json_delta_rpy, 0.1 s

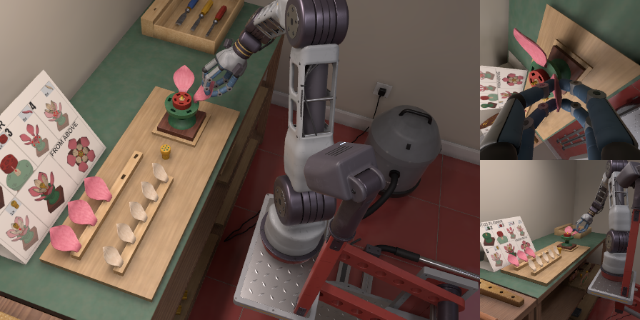R 654 -332 166, 47 32 -82, -70 -42 -57, 0, tips 18 -11 146, 18 5 146, -18 7 146, -18 -9 146. Base. Camera 356 687 1147, 11 -62 -78, -96 -28 9

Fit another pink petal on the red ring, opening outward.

{}
